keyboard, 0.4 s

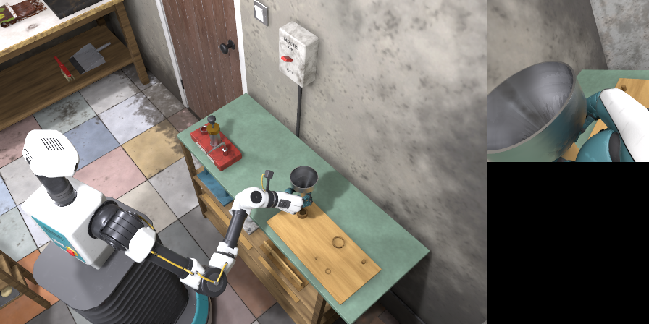R 133 1308 803, 52 53 67, 79 0 -61, 22, tips 14 27 124, 24 62 126, 6 65 125, -10 43 56, -22 41 51. Base. Camera 1496, -6 81 59, 100 7 0

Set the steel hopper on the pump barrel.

> r64 s1 x15
